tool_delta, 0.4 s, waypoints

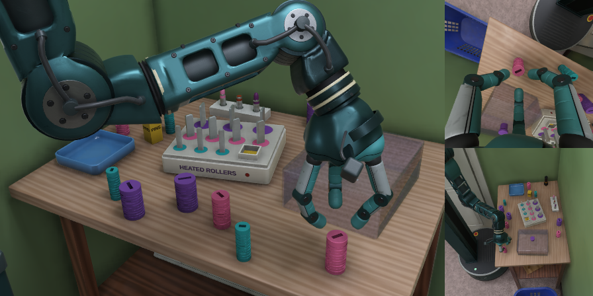R 130 411 549, 0 100 0, -81 0 58, 38, tips 0 -28 153, 24 14 152, -24 14 152. Camera 1309, -3 49 87, 100 5 0

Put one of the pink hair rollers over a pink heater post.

R500497541499501500499i500500501m500500501
